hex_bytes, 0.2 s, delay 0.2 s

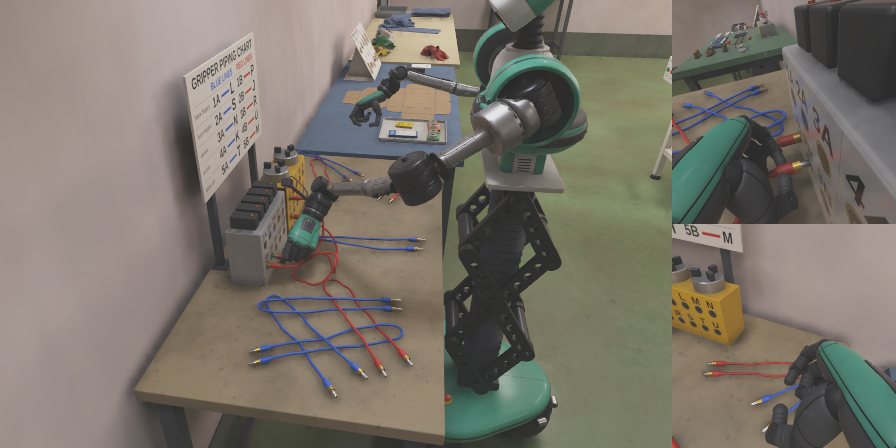R 99 638 1666, -7 87 -50, -99 0 14, 13, tips 18 27 107, 17 66 108, 6 43 74, -10 40 66, -22 39 60. L -143 781 1078, -47 88 -10, 8 15 99, 2, tips 17 -34 106, 18 -57 108, 6 -46 62, -10 -44 55, -22 -42 50. Base. Camera 818, 0 53 85, 100 0 0

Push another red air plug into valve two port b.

800800800800800800DE1800800800800800800800800800800800800800800800800800800800800800FFF80B7CD7D580C8357CD800800800800800800800800800800800800
